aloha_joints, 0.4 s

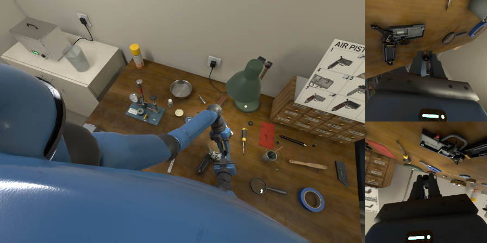R joints -40 -24 91 -66 -34 53, 397 -98 100, 85 5 -53, -31 85 -42, 16. L joints -23 22 53 40 -90 -167, 417 -83 117, -43 -52 -74, 5 -83 55, 24. Torso joints 816. Base. Head 22 63. Camera 89 23 962, 42 17 -89, 37 -93 0
[-0.399, 0.392, 0.920, 0.700, -1.573, -2.921, 0.26, -0.695, -0.416, 1.596, -1.143, -0.589, 0.927, 0.17, 0.816, 0.000, 0.000, 0.000, 0.375, 1.098]

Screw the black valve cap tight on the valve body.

[-0.398, 0.391, 0.924, 0.702, -1.574, -2.283, 0.26, -0.695, -0.417, 1.596, -1.144, -0.589, 0.927, 0.00, 0.816, 0.000, 0.000, 0.000, 0.374, 1.098]
